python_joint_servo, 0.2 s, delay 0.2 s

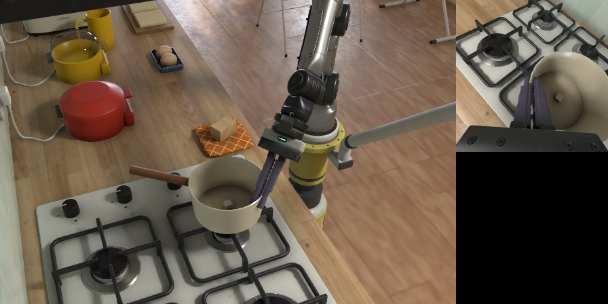R joints -51 -8 29 105 132 -15 50, 336 347 139, 57 41 -71, 65 -75 9, 3. Camera 644 949 849, -28 -70 -66, -93 37 1
arm.servo_j([-0.896, -0.143, 0.505, 1.836, 2.309, -0.261, 0.879])
arm.gripper.move(0.003)

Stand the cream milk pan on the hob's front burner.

arm.servo_j([-0.911, -0.190, 0.694, 1.746, 2.124, -0.229, 1.062])
arm.gripper.move(0.000)
